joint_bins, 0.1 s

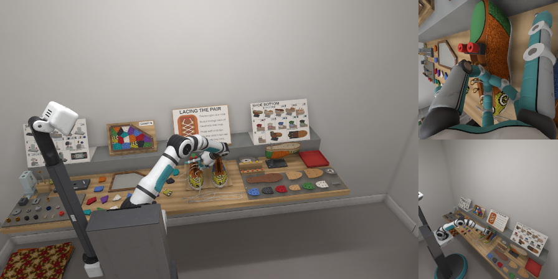R joints 45 53 74 48 72 79, 627 -309 107, 40 60 -69, -69 -30 -66, 0, tips 0 -7 133, 103 -34 137, 5 6 133, -6 7 134, -104 -34 137. Torso joints 693. Base. Camera -833 -279 1203, 85 -6 -53, -10 -99 -5

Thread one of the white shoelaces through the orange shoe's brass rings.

128 128 128 128 128 128 1 128 128 128 126 129 129 128 128 128 128 128 128 129 129 129 128 128 128 128
